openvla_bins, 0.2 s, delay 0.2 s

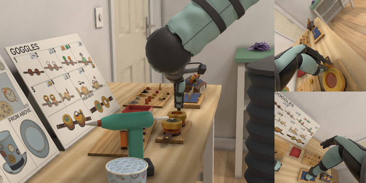R 127 -309 1200, 3 97 22, -81 -11 57, 81, tips 13 -10 103, 18 89 104, 3 90 105. L 124 39 1207, 3 97 23, -11 23 -97, 4, tips 13 -30 104, 20 -48 106, 5 -46 105. Camera 374, -3 -97 -22

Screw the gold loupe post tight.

128 128 128 128 128 128 255 128 128 128 128 128 128 128 128 128 128 129 128 129 201 145 0 128 128 128 128 128 128 128 128 128
